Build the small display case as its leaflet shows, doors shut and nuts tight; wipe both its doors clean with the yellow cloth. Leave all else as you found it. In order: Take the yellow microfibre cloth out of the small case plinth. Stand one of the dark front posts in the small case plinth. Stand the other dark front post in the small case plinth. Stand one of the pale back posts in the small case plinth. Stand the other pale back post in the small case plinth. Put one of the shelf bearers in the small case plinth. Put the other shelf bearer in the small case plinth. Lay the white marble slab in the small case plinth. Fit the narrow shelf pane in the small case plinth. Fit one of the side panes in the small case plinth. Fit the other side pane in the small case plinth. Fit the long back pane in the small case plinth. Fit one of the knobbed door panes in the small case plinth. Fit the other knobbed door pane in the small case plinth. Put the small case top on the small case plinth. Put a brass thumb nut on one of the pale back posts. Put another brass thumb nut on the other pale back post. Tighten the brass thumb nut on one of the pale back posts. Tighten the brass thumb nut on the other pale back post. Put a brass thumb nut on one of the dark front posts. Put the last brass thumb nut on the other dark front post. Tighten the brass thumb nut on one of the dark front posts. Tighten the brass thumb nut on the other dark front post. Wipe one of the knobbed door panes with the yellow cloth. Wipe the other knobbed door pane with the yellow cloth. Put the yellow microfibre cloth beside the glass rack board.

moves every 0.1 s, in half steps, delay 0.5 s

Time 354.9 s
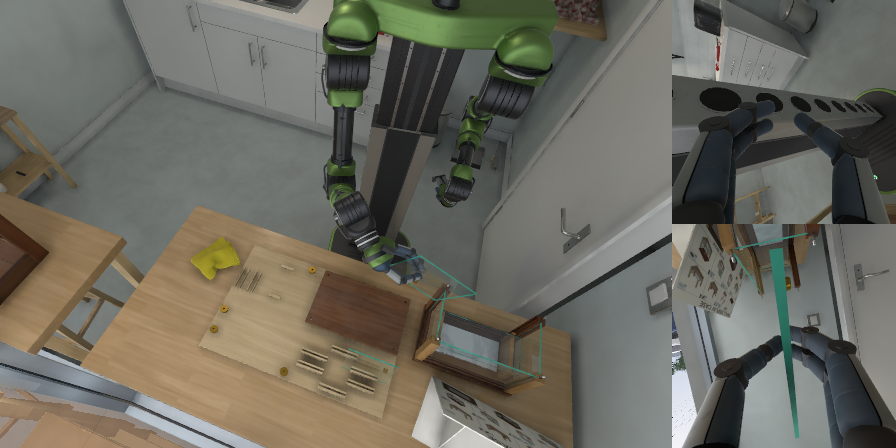C557 R571698346589540478529490595000t500494645i512508646m488509646e522730441 L625769483492550586526584453022t500520645i512482646m488481647e649708524

B491509565
B492508557
B493507547
B495505536
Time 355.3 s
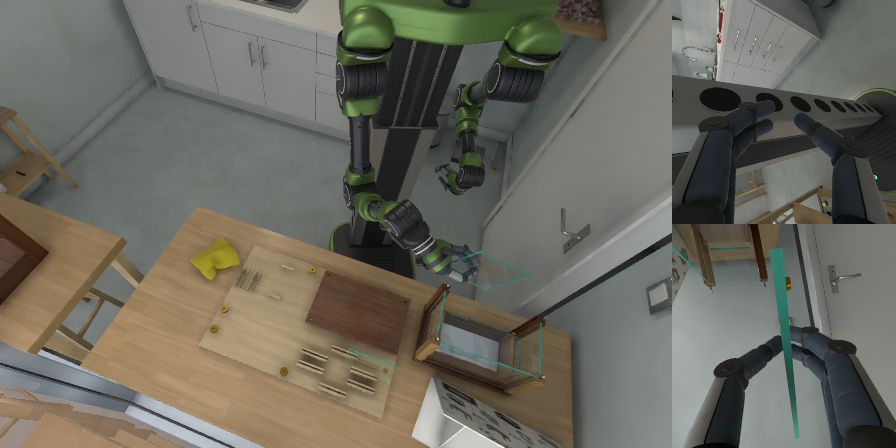C557 R609698352592540498506490599000t500494645i512508646m488509646e539730434 L630769497473550582536584460022t500520645i512482646m488481647e644708543

B497503524
B499501512
hold
hold
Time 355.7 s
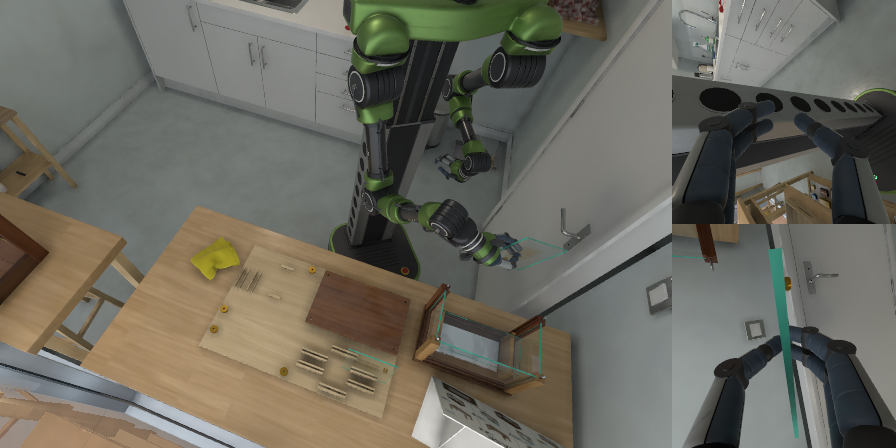C557 R639698364590540516487490599000t500494645i512508646m488508646e555730431 L631769511457550575543584468022t500520645i512482646m488481647e636708558

hold
hold
hold
R498514498500502510500
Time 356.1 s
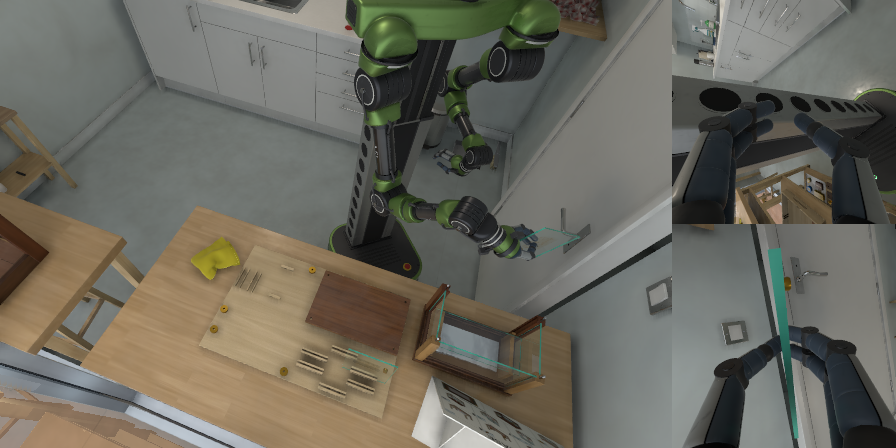C557 R650698371589540523479490597000t500494645i512508646m488508646e561730430 L631770516451551571546584471022t500520645i512482646m488481647e632708564

R496532490500506522500
R494554484499510538500
R490570478499514550500
R484582478501518560500
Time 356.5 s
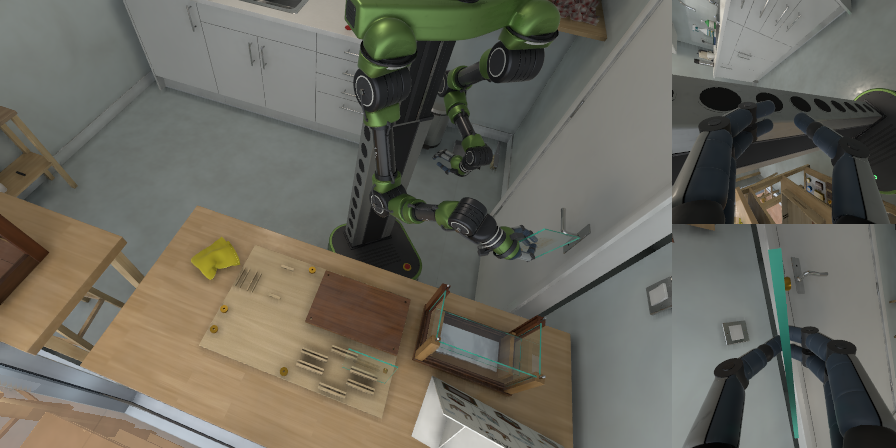C557 R650698370589540523479490597000t500494645i512508646m488508646e561730430 L630769516452550572546584472022t500520645i512482646m488481647e632708564

R478586478501522564500
R470586479503524566500
R466582481503526568500
R460580485503528568500
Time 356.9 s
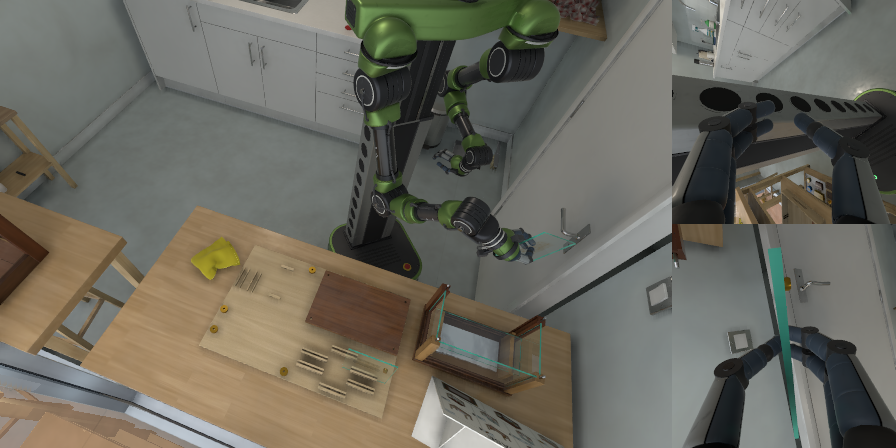C557 R649703369585549521483488598000t500494645i512508646m488508646e562729430 L630769516452550572546584471022t500520645i512482646m488481647e632708564

R456580489503528566500
R450580491503530566500
R448582493503530564500
R454582495501524552500
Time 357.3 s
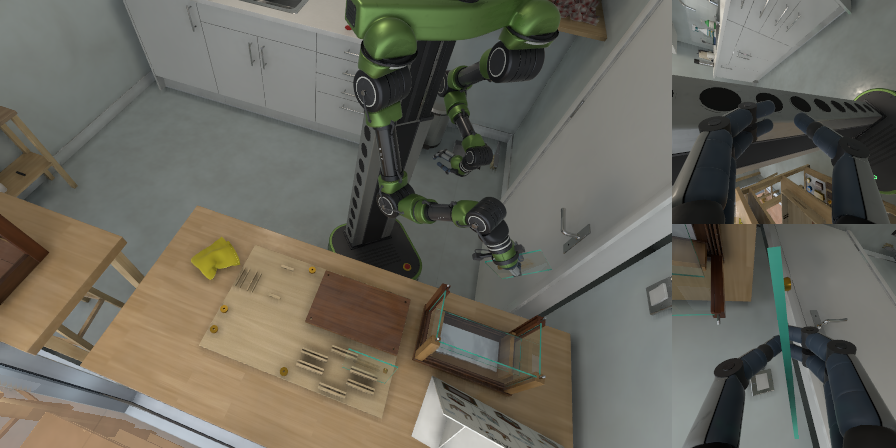C557 R646717365565575513498485599000t500494645i512508646m488508646e567727428 L631769516452550572546584471022t500520645i512482646m488481647e632708564

R462582495499518538500
R474574497498510522500
R486560500498506512500
R494538502
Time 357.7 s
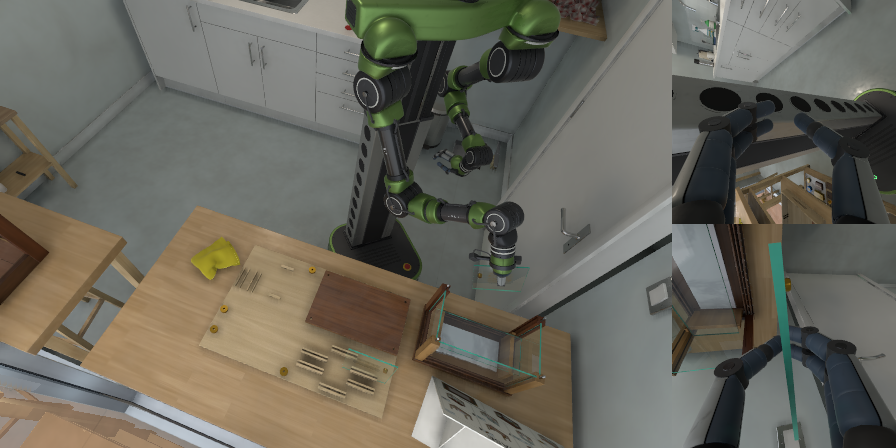C557 R639732362535593506519486597000t500494645i512508646m488508646e573725428 L631769516452550572546584471022t500520645i512482646m488481647e632708564

hold
hold
hold
hold
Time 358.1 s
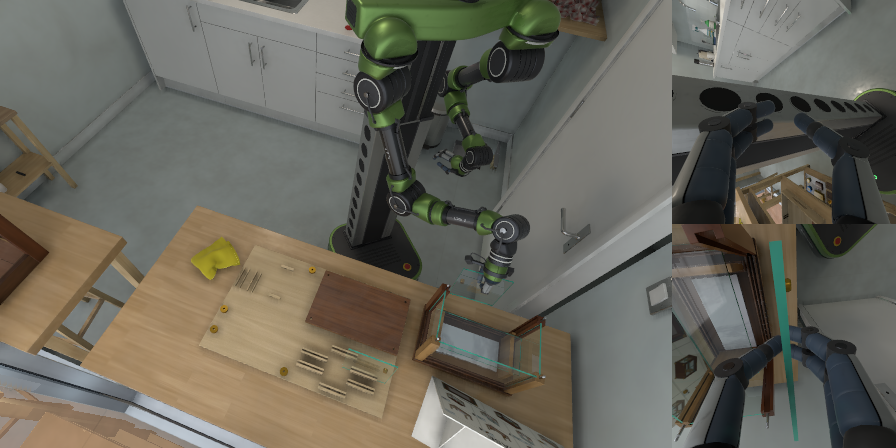C557 R632745361512599503533493594000t500494645i512508646m488508646e575725429 L631769516452550572546584471022t500520645i512482646m488481647e632708564

R494500492
R488502480
R483508466500498500500
R479512456
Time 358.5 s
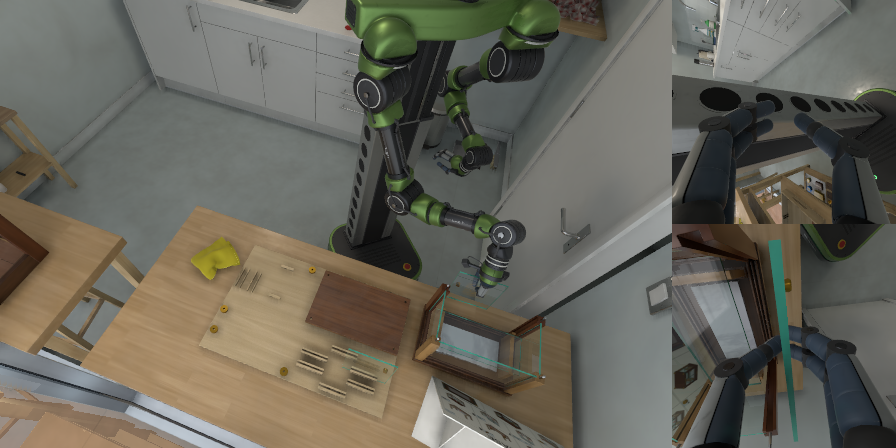C557 R632750361509600503534494594000t500494645i512508646m488508646e574726430 L631769516452550572546584471022t500520645i512482646m488481647e632708564

R477516452498498500500
R477520454
R481522464
R484524478
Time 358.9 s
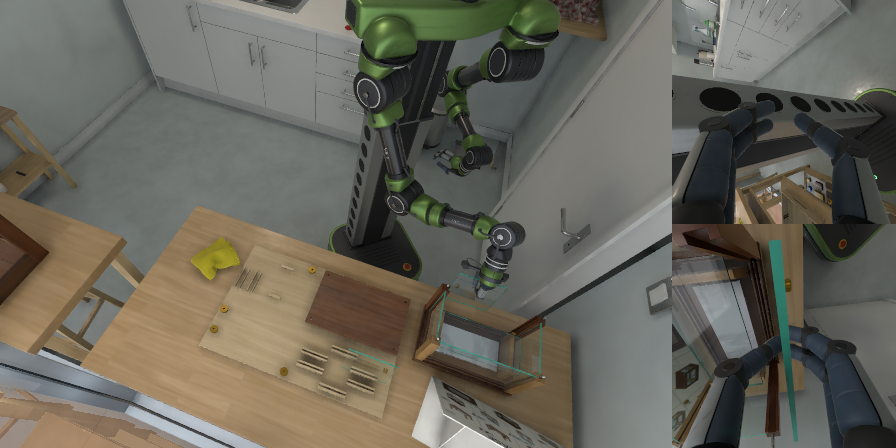C557 R631751359509600503534494594000t500494645i512508646m488508646e574726430 L631769516452550572546584471022t500520645i512482646m488481647e632708564

R490516490
hold
hold
hold
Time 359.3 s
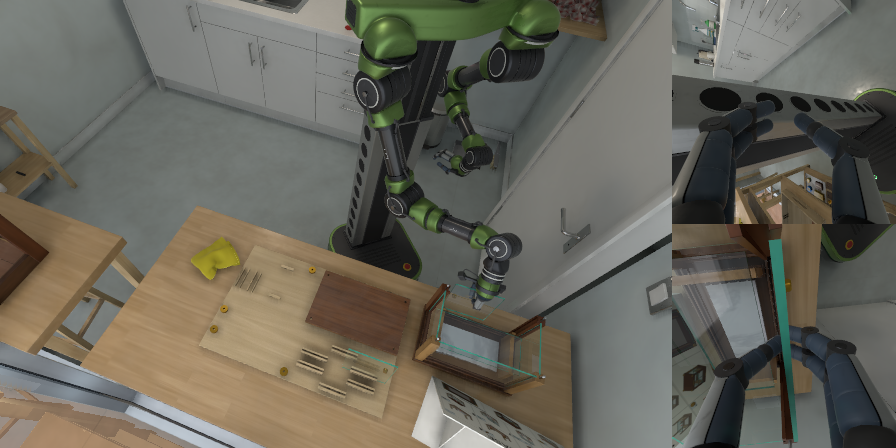C557 R628754351509600503533495594000t500494645i512508646m488508646e573725427 L631769516452550572546584471022t500520645i512482646m488481647e632708564

hold
hold
R498496500
R500494500
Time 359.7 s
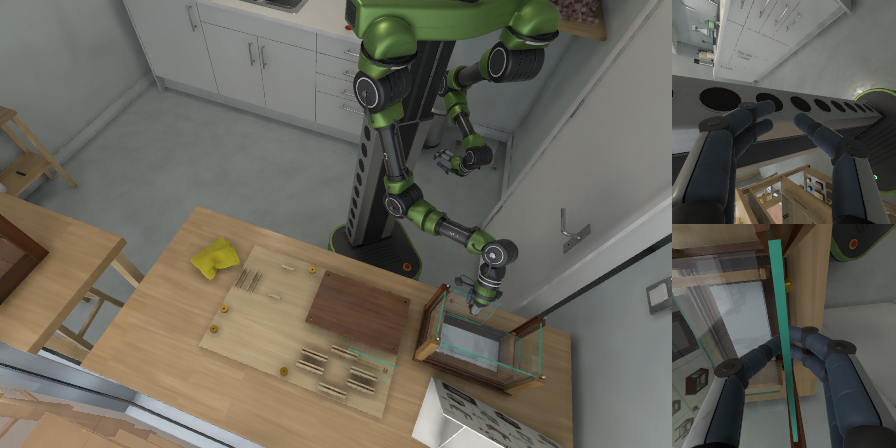C557 R627757349509600502533495594000t500494645i512508646m488508646e572725426 L631769516452550572546584471022t500520645i512482646m488481647e632708564

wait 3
R498498502
R498500502
R498502502
R498506502
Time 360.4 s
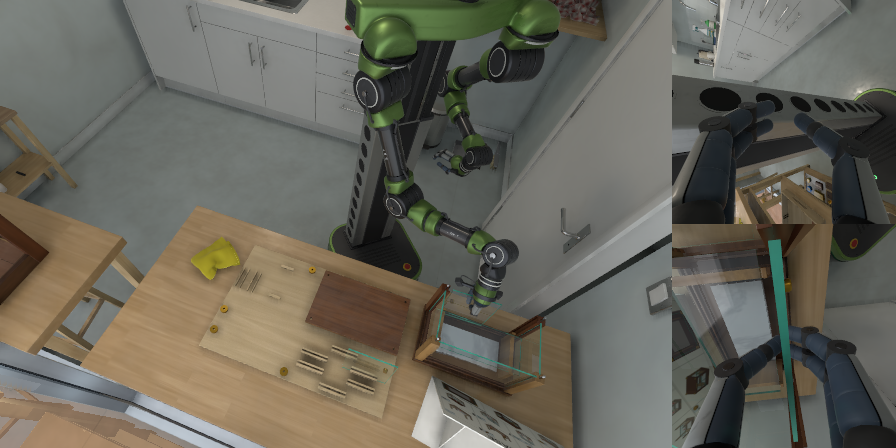C557 R627757348509600502533495594000t500494645i512508646m488508646e572725426 L631769516452550572546584471022t500520645i512482646m488481647e632708564

R498510502
R498512502
R498512502
R498508502
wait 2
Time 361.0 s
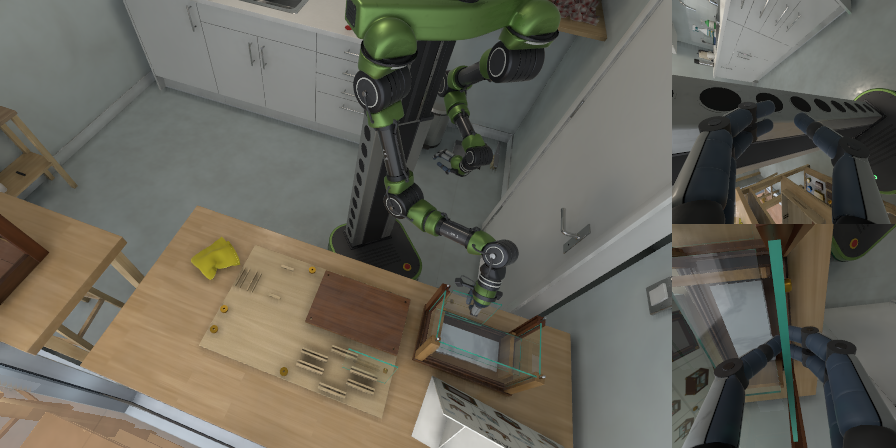C557 R627758348509600502533495594000t500494645i512508646m488508646e572725426 L631769516452550572546584471022t500520645i512482646m488481647e632708564

hold
hold
R496498506502502502500
R494498510506502506500
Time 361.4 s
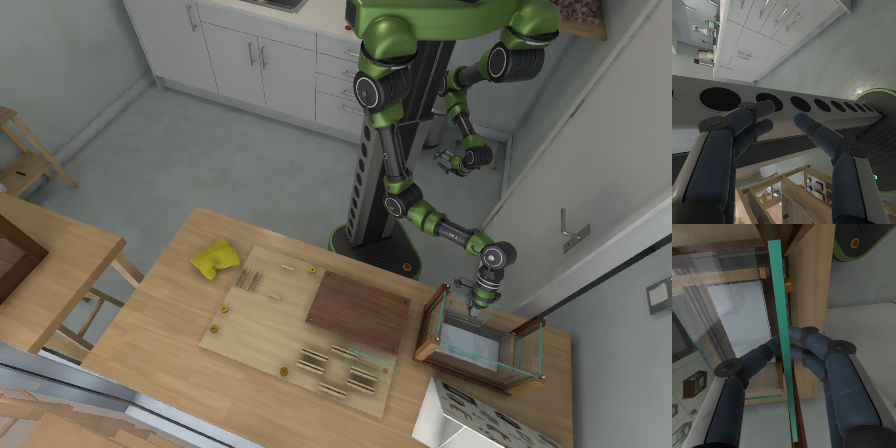C557 R627760348509600502533495594000t500494645i512508646m488508646e572725426 L631769516452550572546584471022t500520645i512482646m488481647e632708564

R492500510
R490498510504502504500
R486498508
R484496508
R484496508500500500500
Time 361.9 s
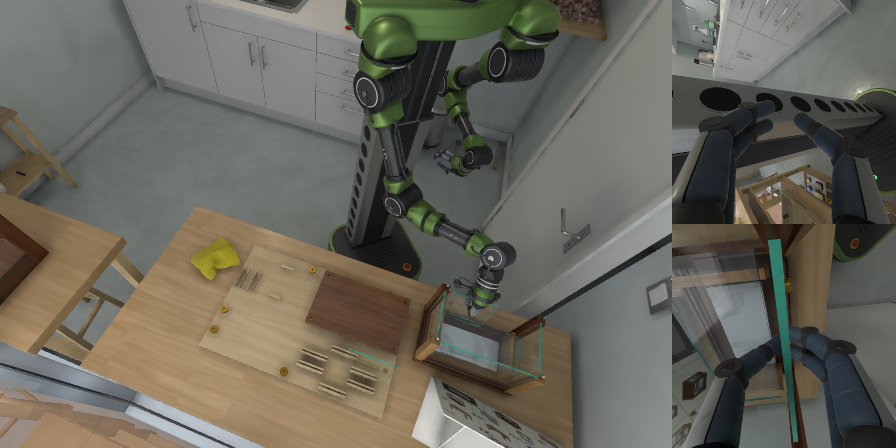C557 R627761349509600503534495594000t500494645i512508646m488508646e572725426 L631769516452550572546584471022t500520645i512482646m488481647e632708564

R486498506498498500500
R490500504
R492500502
hold
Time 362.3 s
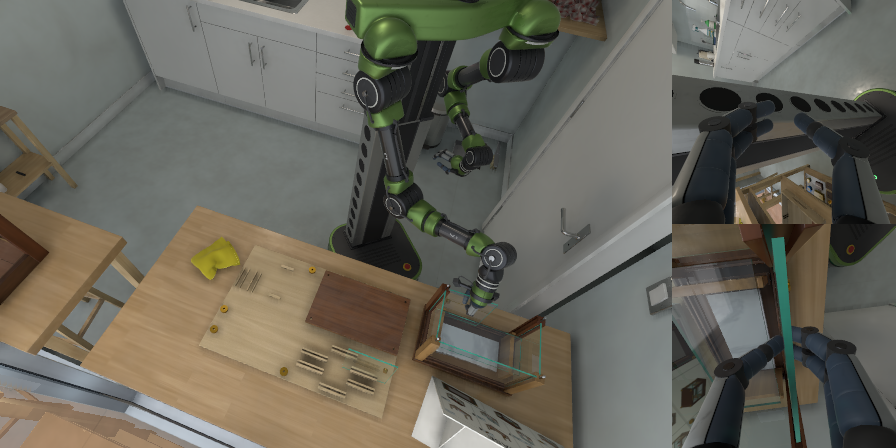C557 R625761350506600505535493594000t500494645i512508646m488508646e572725426 L631769516452550572546584471022t500520645i512482646m488481647e632708564

hold
Rt500516492i500486494m500484492
Rt500504499i500497499m500496499
Rt500499500i500501500m500501500
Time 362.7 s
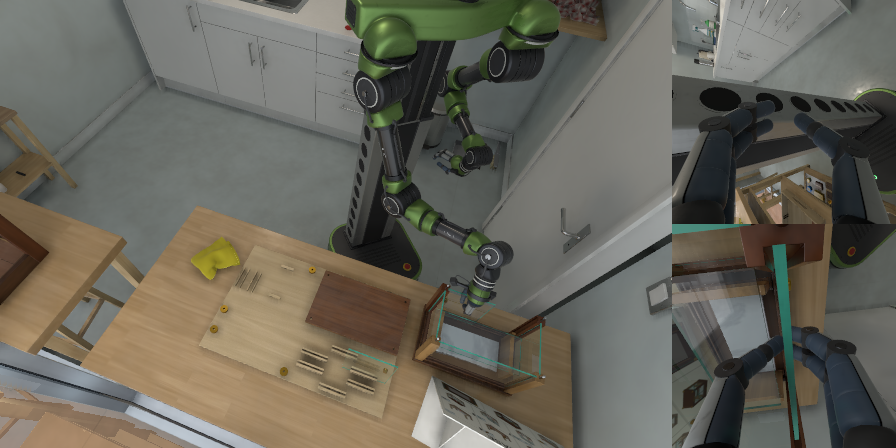C557 R623761350506600504534494594000t500494645i512508646m488508646e571726428 L631769516452550572546584471022t500520645i512482646m488481647e632708564

Rt500498500i500502500m500502500
Rt500497499i500503499m500503499
Rt500494499i500505499m500505499
Rt500490500i500508500m500508500
Ri500505501m500505501
Ri500503501m500503501
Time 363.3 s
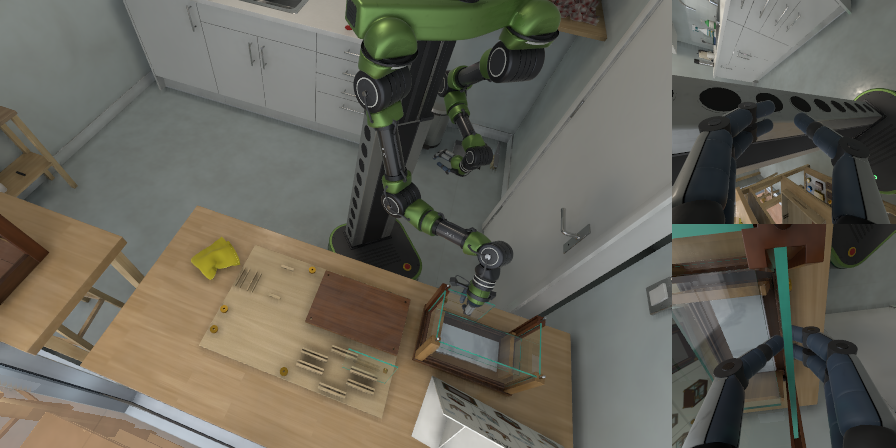C557 R623761350506600504534494594002t500492646i512510647m488510647e570726428 L631769516452550571546584471022t500520645i512482646m488481647e632708564

hold
hold
hold
hold
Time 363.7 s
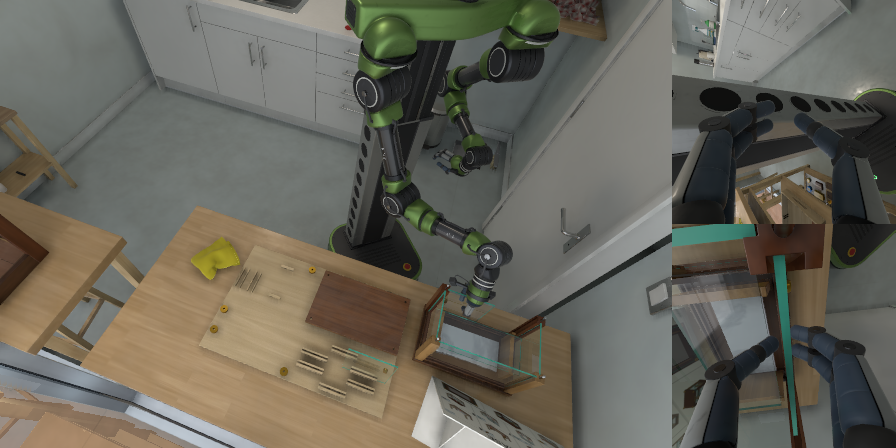C557 R623761350506600504534494594015t500484645i512516646m488516646e570726428 L631769516452550572546584471022t500520645i512482646m488481647e632708564

hold
hold
hold
R498500502
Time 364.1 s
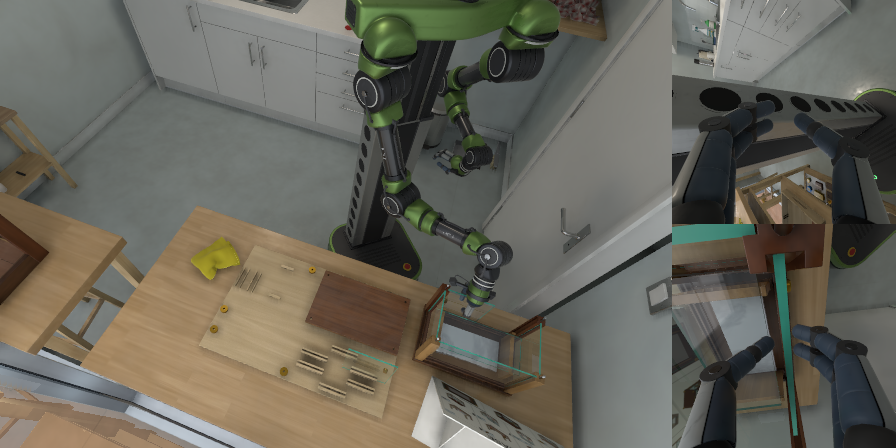C557 R623761350506600504534494594020t500481646i512518647m488518647e570726428 L631769516452550572546584471022t500520645i512482646m488481647e632708564

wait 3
R500486502
R500472502
R500452502
R500438500
R500426502
R500420500
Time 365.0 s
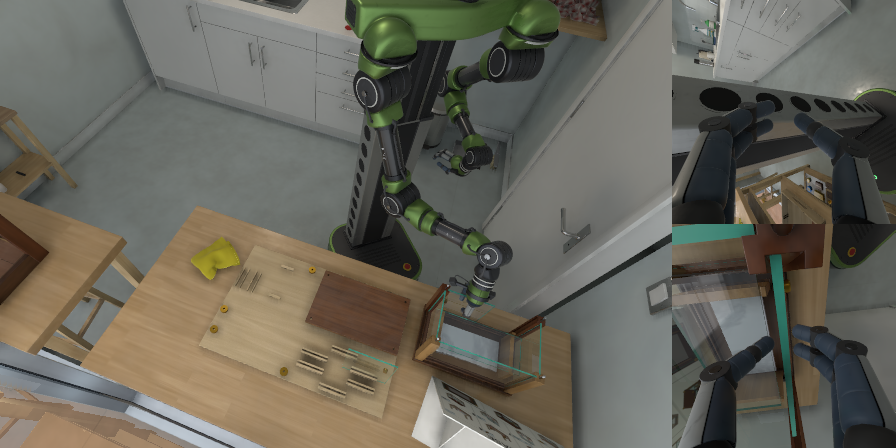C557 R623761351506600504534494594020t500481646i512518647m488518647e570726428 L631769516452550572546584471022t500520645i512482646m488481647e632708564

R498418500500500502500
R490422496
R464436483502502504500
R431456465502504506500
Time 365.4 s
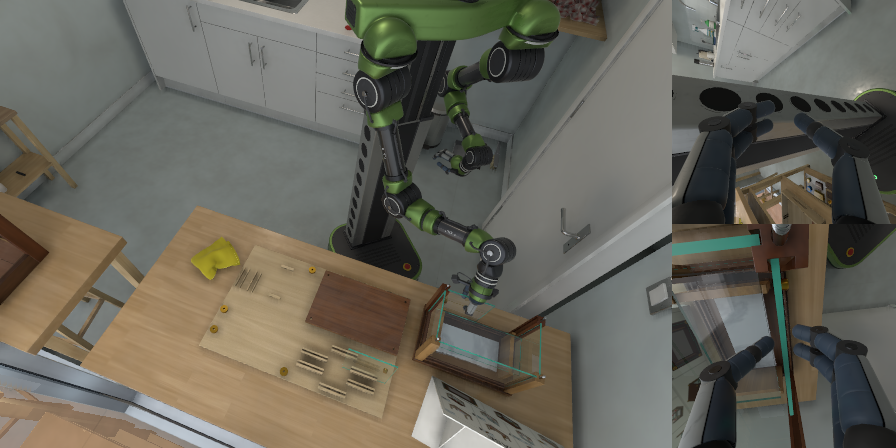C557 R623755351506600504534494594020t500481646i512518647m488518647e571725427 L631769516452550572546584471022t500520645i512482646m488481647e632708564

R395474442504504506500
R370484425504504506500
R354490415502500506500
R346492413
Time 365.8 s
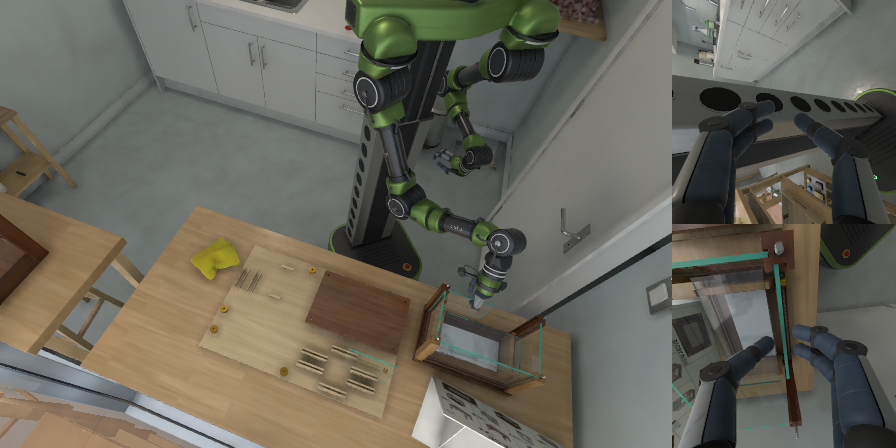C557 R623743350506600504534495594020t500481646i512518647m488518647e574723423 L631769516452550572546584471022t500520645i512482646m488481647e632708564

R344492415498496504500
R342488417496496502500
R342486421494494502500
R340484423492496502500
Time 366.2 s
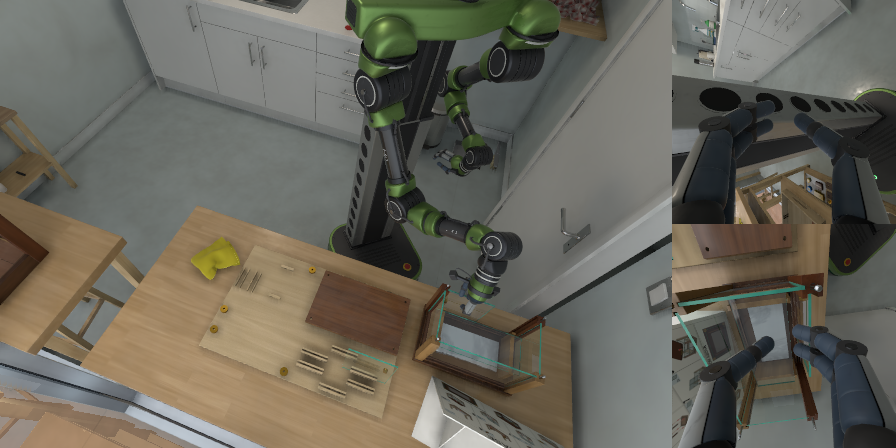C557 R610737342503600505536494593020t500481646i512518647m488518647e571721418 L631769516452550571546584471022t500520645i512482646m488481647e632708564

R340486425490496502500
R342488427486498504500
R359500437484500504500
R385516450486502506500
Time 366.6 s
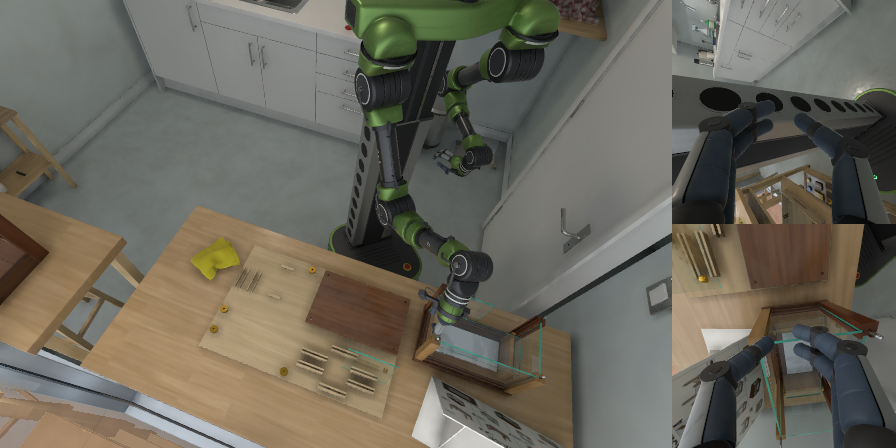C557 R585736327501600506535495594020t500481646i512518647m488518647e562720411 L630769516452550571546584472022t500520645i512482646m488481647e632708564

R425534466490502504500
R462544483
R486534494
R498520500
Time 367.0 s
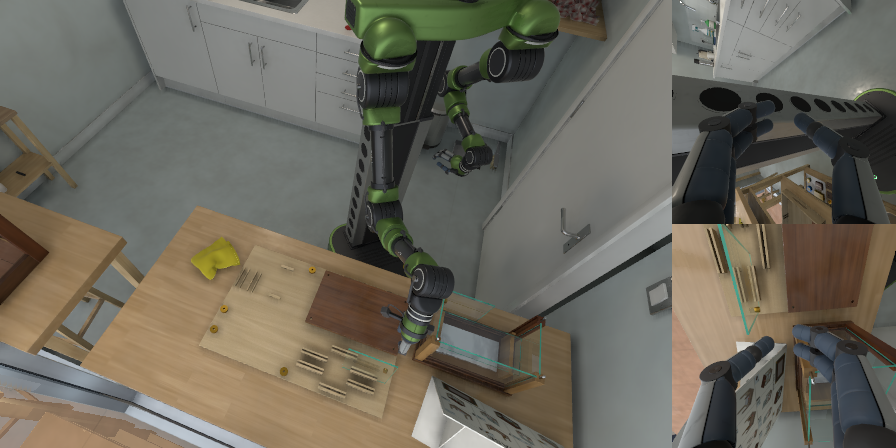C557 R560734314500600501532499595020t500481646i512518647m488518647e552718405 L630769516452550571546584471022t500520645i512482646m488481647e632708564

hold
hold
hold
hold
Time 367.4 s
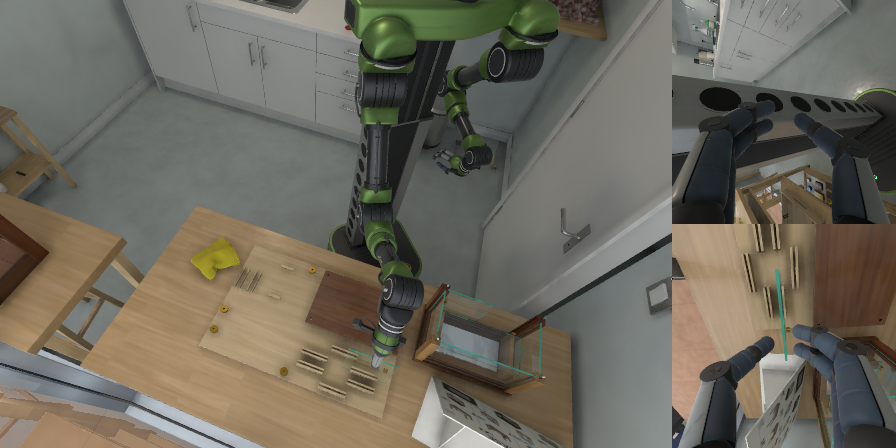C557 R545738307498600495533505594020t500481646i512518647m488518647e546718405 L630769516452551572546584472022t500520645i512482646m488481647e632708564

hold
hold
hold
R502496504
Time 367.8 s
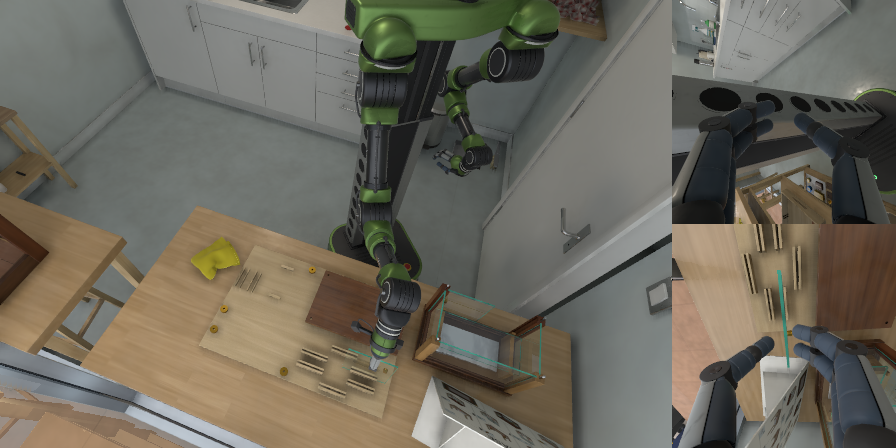C557 R544741306498600494533506594020t500481646i512518647m488518647e546719406 L630769516452550572546584471022t500520645i512482646m488481647e632708564

hold
hold
R500498502
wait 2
R500508502
R500520502
R500536500
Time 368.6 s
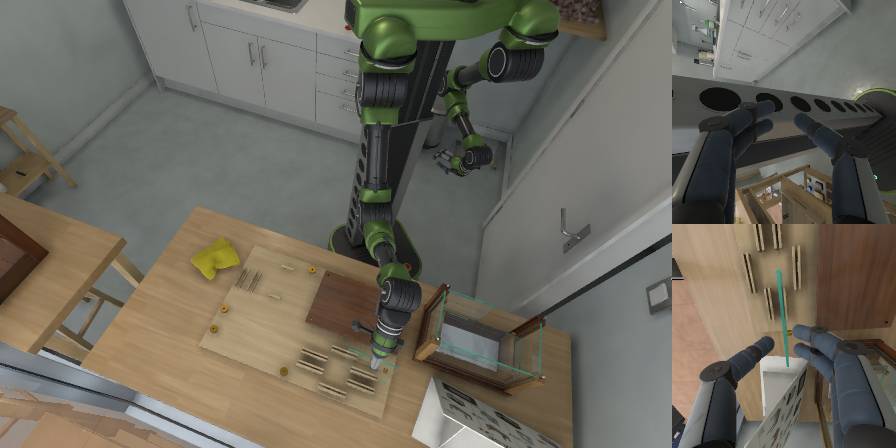C557 R545740306498600495533506594020t500481646i512518647m488518647e546719406 L630769516452550572546584471022t500520645i512482646m488481647e632708564

R500546500
R498554498
R498558500
R498560500
R498562498
R498560498
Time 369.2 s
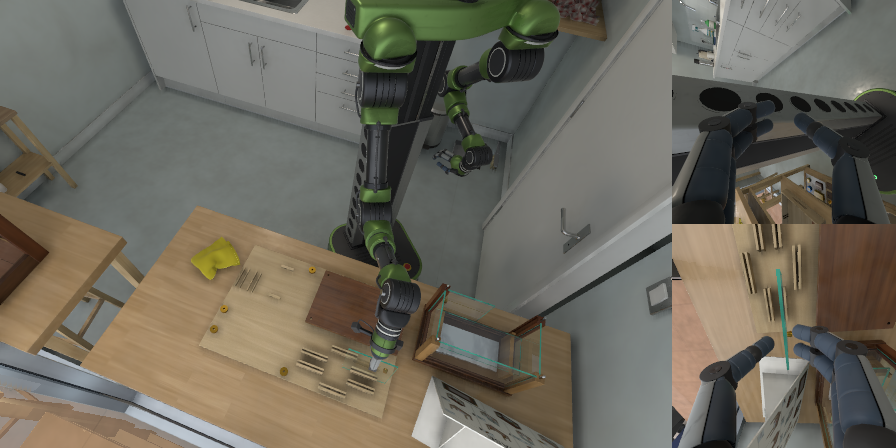C557 R545743306498600495533506594020t500481646i512518647m488518647e546720406 L630769516452550572546584471022t500520645i512482646m488481647e632708564

R498558500
R498548500
R500538500
R500522500
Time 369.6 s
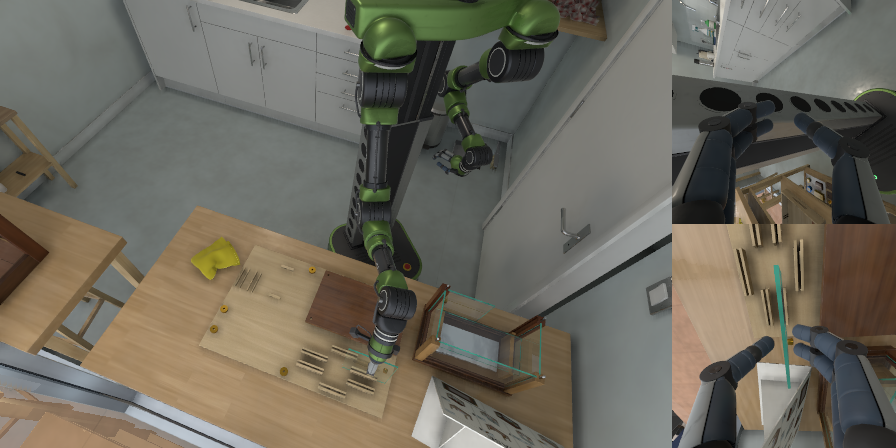C557 R544753306498600495533506594020t500481646i512518647m488518647e546721408 L630769516452550572546584472022t500520645i512482646m488481647e632708564

R500510502
hold
Rt500505500i500496500m500495500
Ri500495500
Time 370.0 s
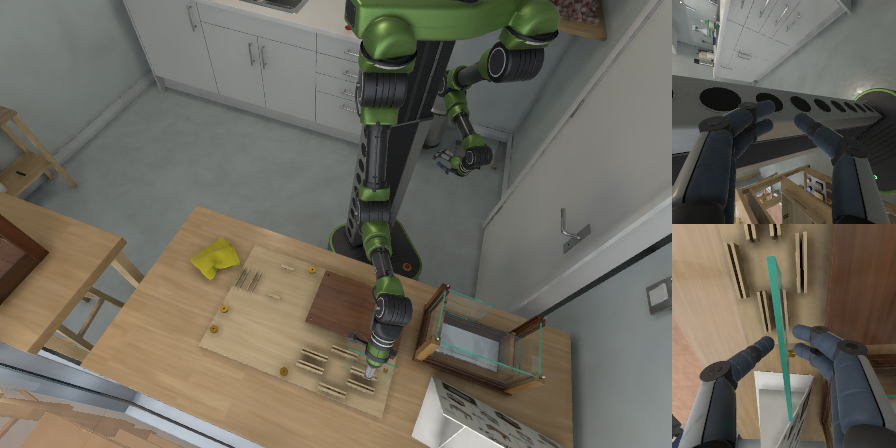C557 R544762305498600495533506594020t500481646i512518647m488518647e546722410 L630769516452550572546584471022t500520645i512482646m488481647e632708564

Rt500505500i500495500m500494500
Rt500505500i500495500m500494500
Rt500505500i500495500m500494500
Rt500505500i500494500m500494500
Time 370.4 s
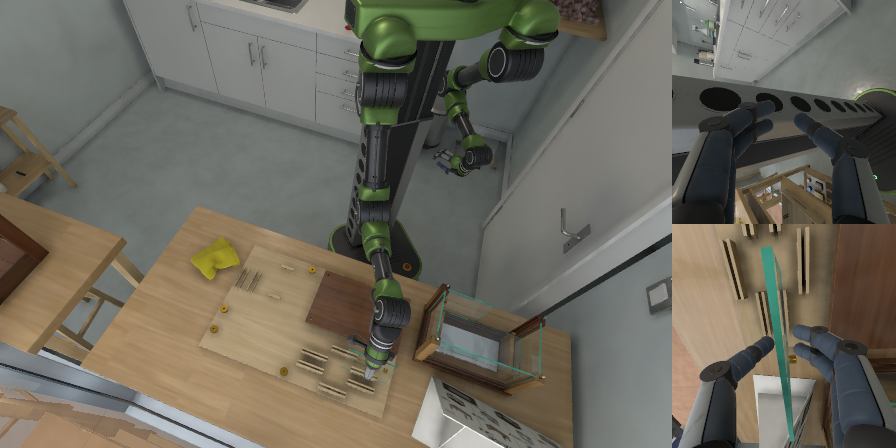C557 R544765305498600495533506594020t500481646i512518647m488518647e545722410 L630769516452550572546584472022t500520645i512482646m488481647e632708564

Rt500505500i500494500m500494500
Rt500501499i500499499m500498499
Rt500511494i500493496m500491495
Rt500521488i500485492m500484491
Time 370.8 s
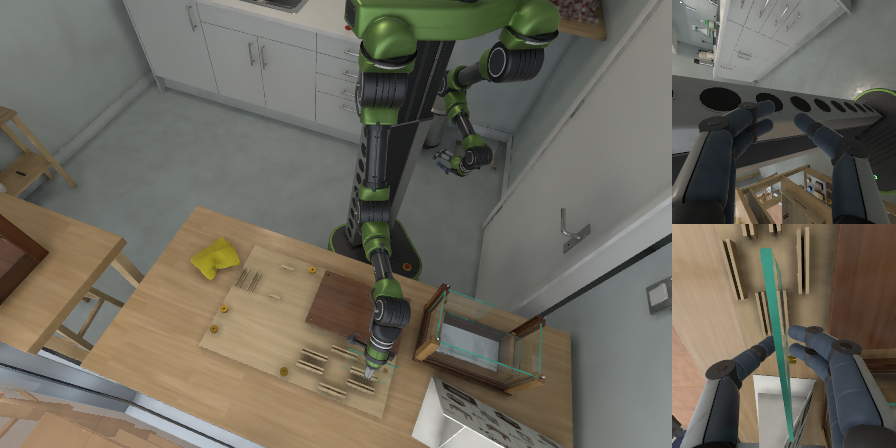C557 R544765305498600494533506594009t500486646i512512647m488512647e545722410 L630769516452550572546584472022t500520645i512482646m488481647e632708564

Rt500527483i500480489m500478488
Rt500525485
hold
hold
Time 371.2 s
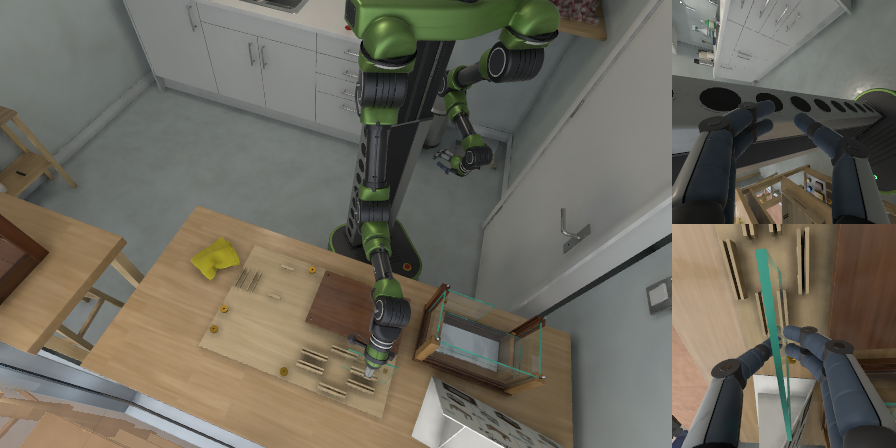C557 R544765305498600494533506594001t500489646i512508647m488508647e545722410 L630769516452550572546584471022t500520645i512482646m488481647e632708564

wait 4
R500494502
hold
hold
R500492500510500496500
R498486498520500492500
R498464498520500492500
R502442500514498494500
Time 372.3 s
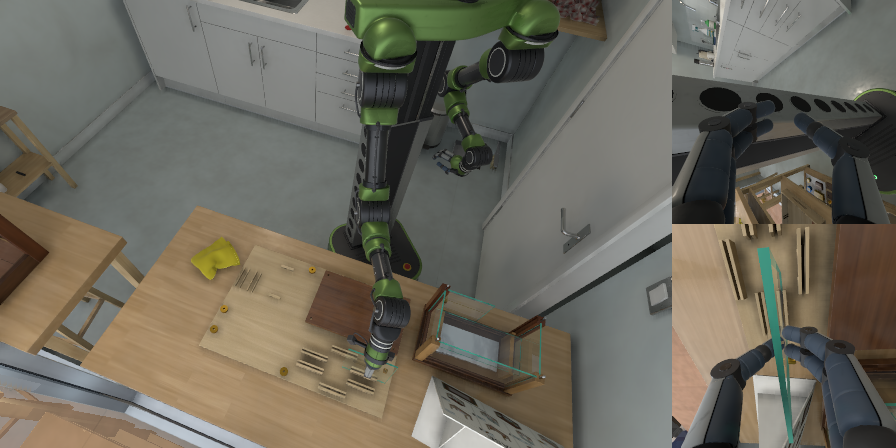C557 R544766305498600495533506594000t500492644i512507646m488507646e545722410 L630769516452550572546584472022t500520645i512482646m488481647e632708564

R514422500
R530414499502494498500
R552412499500492500500
R574412500500488500500
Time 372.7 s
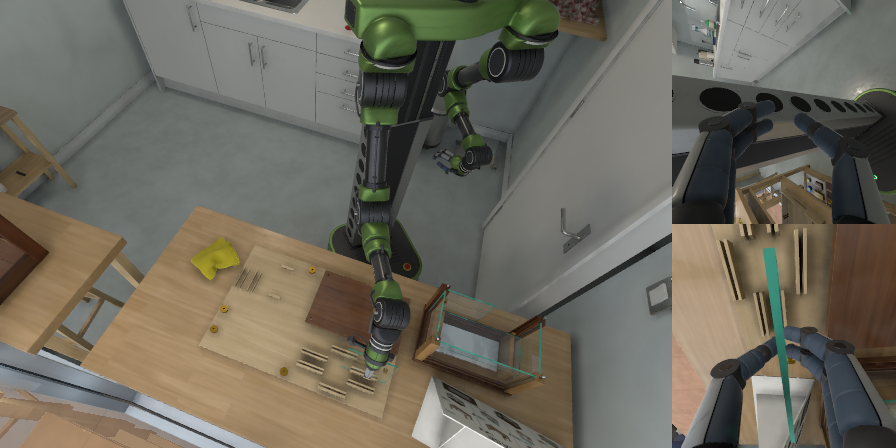C557 R544765305500600499533501594000t500492644i512507646m488507646e545720408 L630769516452550572546584471022t500520645i512482646m488481647e632708564

R596406500500486502500
R612398502498484502500
R624386503494486500500
R632380505492486498500
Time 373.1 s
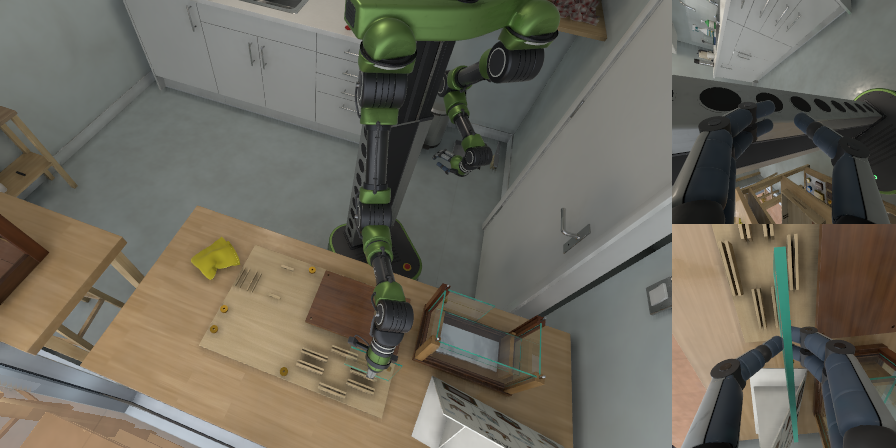C557 R546755304502600505532495595000t500492644i512507646m488507646e546717403 L630769516452550572546584472022t500520645i512482646m488481647e632708564

R634376503488490496500
R634376503484492496500
R634378507482494492500
R638384513484494490500t500523487m500478488
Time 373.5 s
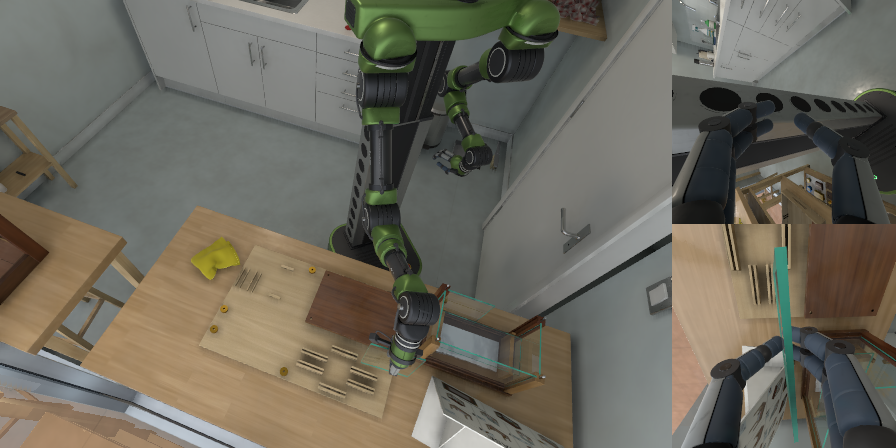C557 R559741304501600505525495597000t500492644i512507646m488507646e551713399 L630769516452550572546584472022t500520645i512482646m488481647e632708564

R639392527488496486500
R643404543494496486500
R645426565502498486500
R642446585512498486500
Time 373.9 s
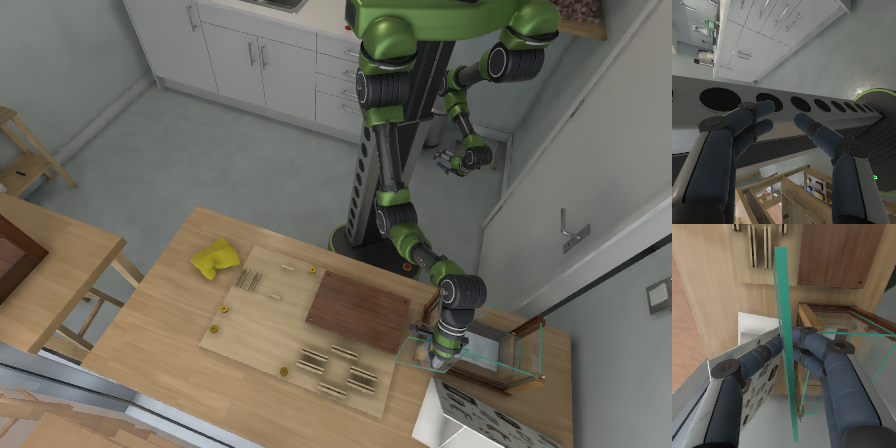C557 R581722304502600499519501598000t500492644i512507646m488507646e561708395 L630769516452550572546584471022t500520645i512482646m488481647e632708564

R638466603520500488500
R632480617526502491500
R627492625530502493500
R621502629530504497500
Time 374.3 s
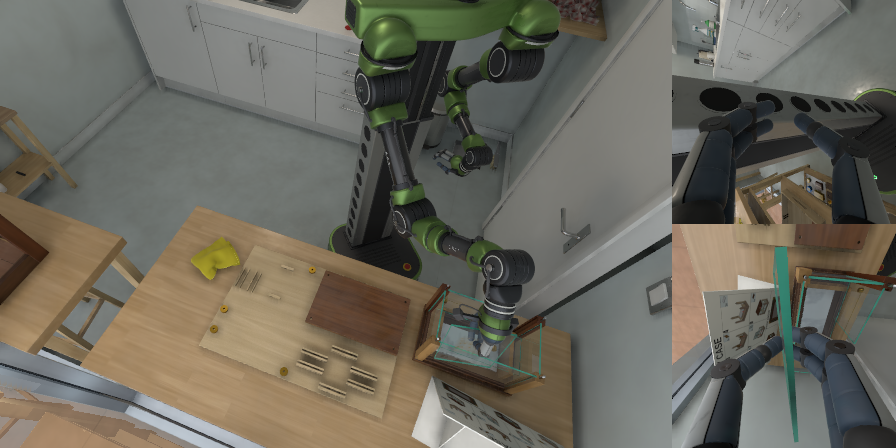C557 R603704307509599492516507598000t500492644i512507646m488507646e573701393 L630769516452550572546584472022t500520645i512482646m488481647e632708564

R615520628530506501500
R607544624526508505500
R590582606520510508500
R568618585514512512500
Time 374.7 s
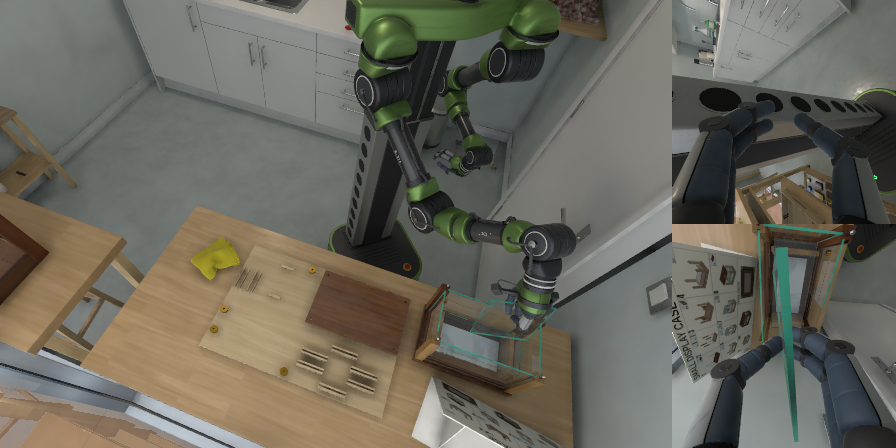C557 R626698323515599500516497599000t500492644i512507646m488507646e584697396 L631769516452550572546584471022t500520645i512482646m488481647e632708564

R545648561506514516500
R527662541498514516500
R511666524492512516500
R500658510488510516500
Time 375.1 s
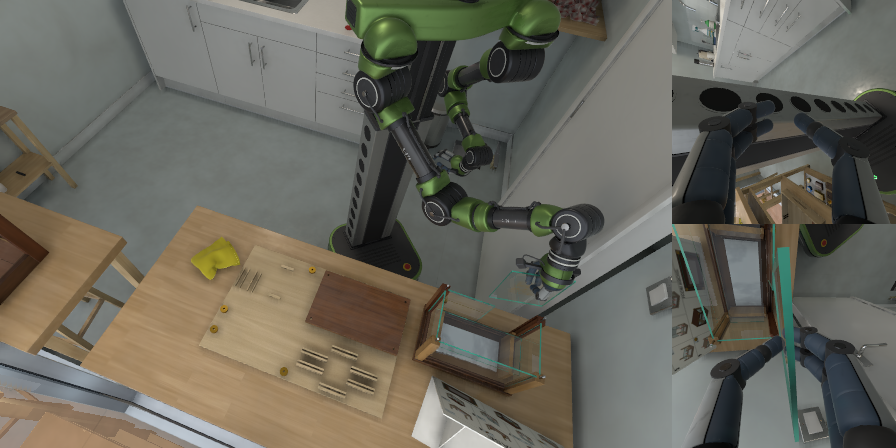C557 R645700344515598516519482596000t500492644i512507646m488507646e594696402 L631769516452550572546584471022t500520645i512482646m488481647e632708564

R490636494488506514500m500477487
R484612478
R481580454494500506500
R477554436
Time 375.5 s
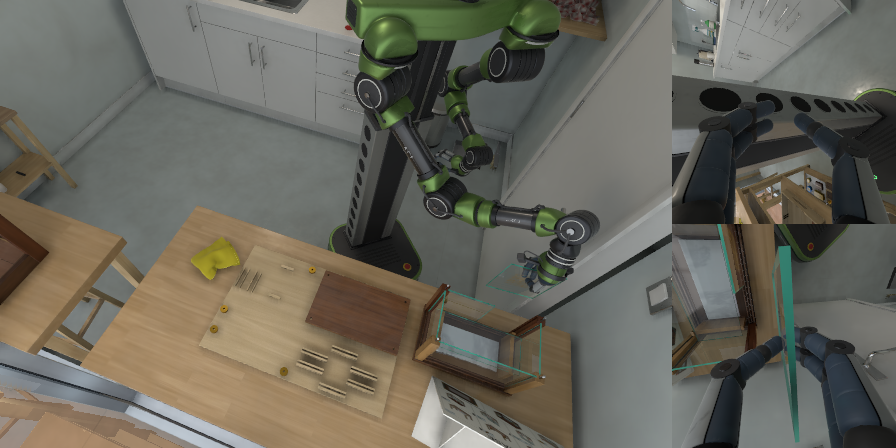C557 R655722355509598520528479594000t500492644i512507646m488507646e597702412 L631769516452550572546584471022t500520645i512482646m488481647e632708564

R479538434498500500500
R483530444
R489520466
hold
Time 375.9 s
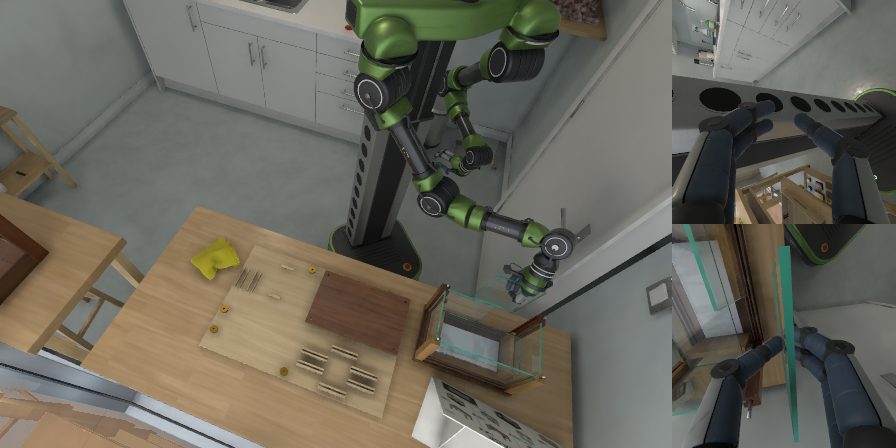C557 R655746355502599514533487593000t500492644i512507646m488507646e594708417 L631769516452550571546584471022t500520645i512482646m488481647e632708564

hold
hold
hold
hold
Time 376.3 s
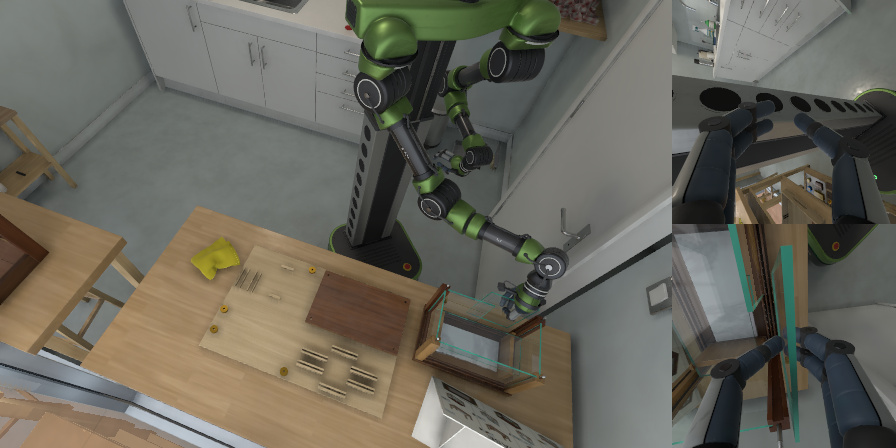C557 R652755345500599513533488593000t500492644i512507646m488507646e594705412 L631769516452550572546584471022t500520645i512482646m488481647e632708564

hold
hold
R496498502
hold
